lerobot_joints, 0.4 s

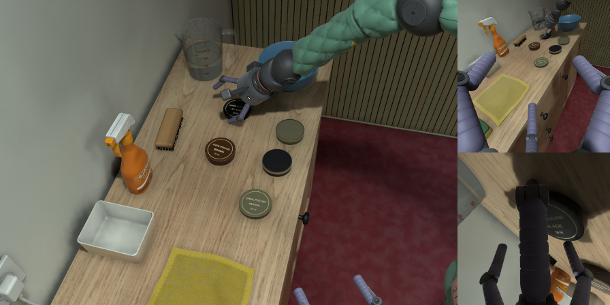R joints 36 41 37 51 121 0 -56, 674 -555 826, 63 -21 -75, -71 24 -66, 102. L joints 20 16 37 118 95 63 16, 436 37 1033, 44 -89 -14, -84 -46 28, 102. Torso joints 266. Camera 497 331 1754, 13 -61 -78, -99 -14 -6
{"right_j1.pos": 36.3, "right_j2.pos": 41.0, "right_j3.pos": 37.1, "right_j4.pos": 51.1, "right_j5.pos": 120.6, "right_j6.pos": 0.5, "right_j7.pos": -55.8, "right_grip.pos": 100, "left_j1.pos": 19.6, "left_j2.pos": 16.3, "left_j3.pos": 37.5, "left_j4.pos": 117.7, "left_j5.pos": 95.2, "left_j6.pos": 63.3, "left_j7.pos": 16.1, "left_grip.pos": 100, "t1.pos": 266.3}

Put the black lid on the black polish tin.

{"right_j1.pos": 36.4, "right_j2.pos": 41.3, "right_j3.pos": 36.1, "right_j4.pos": 51.8, "right_j5.pos": 120.6, "right_j6.pos": 0.5, "right_j7.pos": -55.8, "right_grip.pos": 64, "left_j1.pos": 19.7, "left_j2.pos": 16.4, "left_j3.pos": 37.5, "left_j4.pos": 117.6, "left_j5.pos": 95.2, "left_j6.pos": 63.3, "left_j7.pos": 16.1, "left_grip.pos": 100, "t1.pos": 266.3}
